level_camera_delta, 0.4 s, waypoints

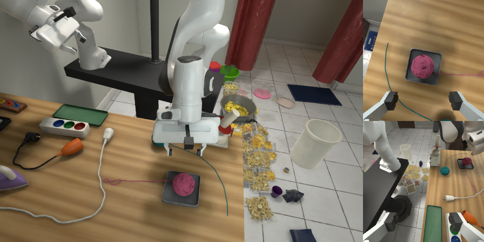R -360 362 785, 79 61 -2, -5 3 -100, 80. L 45 532 441, 2 90 -44, -100 0 -5, 80. Camera 1482, 4 67 74, 100 -7 0

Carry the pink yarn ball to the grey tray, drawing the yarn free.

done
